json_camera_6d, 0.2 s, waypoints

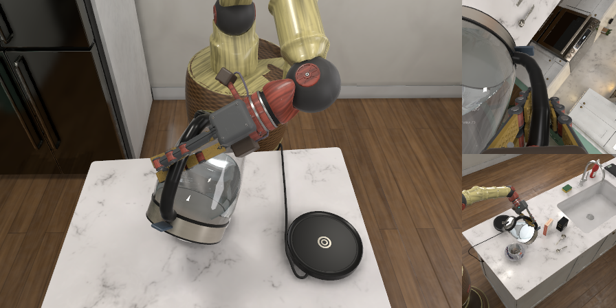R -117 21 621, -86 45 25, -30 -4 -95, 17. Camera 788, 0 -71 -71
{"arm": {"position": [-0.117, 0.021, 0.621], "rotation": [0.415, 0.894, -0.170, -0.301, -0.041, -0.953], "gripper": 0.017}}

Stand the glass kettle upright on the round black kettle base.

{"arm": {"position": [-0.080, 0.023, 0.615], "rotation": [0.509, 0.853, -0.115, -0.255, 0.021, -0.967], "gripper": 0.000}}
